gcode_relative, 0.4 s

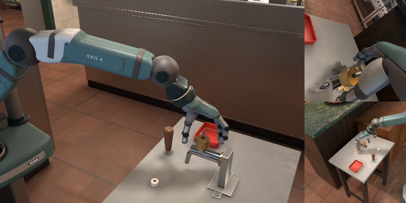R 623 388 976, 8 -9 -99, 73 68 0, 87, tips 15 -4 124, 24 97 126, 7 97 126. Camera 969 -236 1490, -57 66 -49, 76 65 -1

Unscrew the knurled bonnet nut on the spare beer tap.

G91 G1 X-20.2 Y-13.3 Z1.4 A3.6 B3.7 C-6.6 S86.7
